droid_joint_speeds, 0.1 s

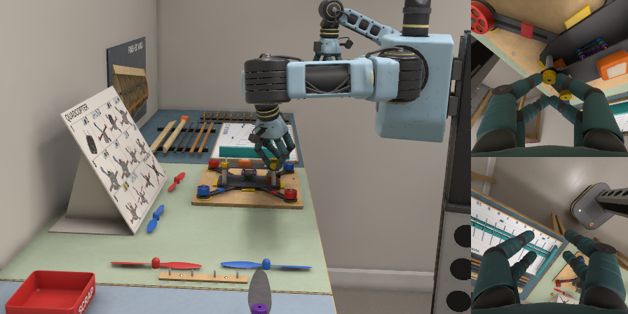R joints 116 98 -90 121 -80 114 70, 325 -424 254, 0 0 -100, -70 71 0, 42, tips 19 -29 131, 19 29 131, -19 29 131, -19 -29 131. L joints 89 34 -100 112 -83 63 56, 376 2 88, -12 -33 -94, 95 -32 -1, 16, tips 18 15 130, 19 -16 131, -19 -6 127, -19 6 127. Torso joints 725. Base. Camera 9 1534 509, 29 -92 -26, -95 -31 2

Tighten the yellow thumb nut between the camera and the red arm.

[0.00, 0.00, 0.00, 0.00, 0.00, 0.00, 0.00, 0.62, 0.000, 0.000, 0.000, 0.000, 0.000, 0.000, 0.000, 0.000, 0.000, 0.000, 0.000, 0.000, -0.08, -0.40, 0.11, -0.54, 0.33, 0.75, -2.00, 0.99, 0.000, 0.000, 0.000, 0.000, 0.000, 0.000, 0.000, 0.000, 0.000, 0.000, 0.000, 0.000, 0.000, 0.000, 0.000, 0.00]
